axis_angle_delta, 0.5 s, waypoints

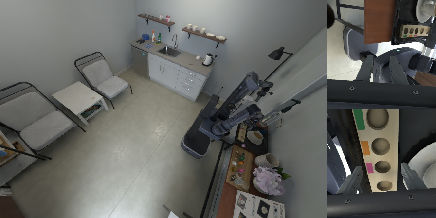R 332 44 1047, 0 -19 -98, 100 0 0, 73. L 321 418 1215, 0 -57 -82, 0 -82 57, 31. Base. Camera -259 -1094 2167, -27 55 -79, 83 54 9

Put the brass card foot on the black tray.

right position: -0.5 -16.3 9.0; rotation: 0.06 -0.10 -0.99 8.1; gripper: 4.8
left position: 0.0 -0.1 0.0; rotation: 0.97 -0.24 0.01 0.1
base: 0.0 0.0 0.0
